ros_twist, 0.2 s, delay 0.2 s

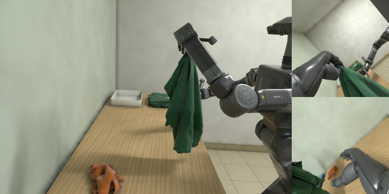R 448 -261 283, 40 91 -8, 92 -40 0, 85, tips 15 -3 125, 21 97 125, 4 97 125, -13 98 121, -27 97 106. L 462 1 585, -7 -64 -77, 17 75 -64, 0, tips 11 -49 120, 22 -56 125, 4 -59 127, -12 -50 122, -27 -53 109. Base. Camera 610 1054 678, 4 -96 -29, -100 -6 5

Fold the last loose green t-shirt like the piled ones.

right_twist: {linear: {x: 0.002, y: 0.020, z: 0.013}, angular: {x: 0.01, y: -0.04, z: 0.26}}
right_gripper: {position: 0.074}
right_thumb: {thumb_x: 0.000, thumb_y: 0.002, thumb_z: 0.001}
right_index: {index_x: 0.000, index_y: -0.006, index_z: 0.001}
right_middle: {middle_x: 0.000, middle_y: -0.018, middle_z: 0.000}
right_ring: {ring_x: 0.000, ring_y: -0.007, ring_z: 0.000}
right_little: {little_x: 0.001, little_y: 0.009, little_z: -0.006}
left_twist: {linear: {x: -0.013, y: 0.012, z: -0.005}, angular: {x: 0.12, y: -0.31, z: -0.40}}
left_gripper: {position: 0.000}
left_thumb: {thumb_x: 0.000, thumb_y: 0.000, thumb_z: 0.000}
left_index: {index_x: 0.000, index_y: 0.000, index_z: 0.000}
left_middle: {middle_x: 0.000, middle_y: 0.000, middle_z: 0.000}
left_ring: {ring_x: 0.000, ring_y: 0.000, ring_z: 0.000}
left_little: {little_x: 0.000, little_y: 0.000, little_z: 0.000}
cmd_vel: {linear: {x: 0.000, y: 0.000}, angular: {z: 0.00}}
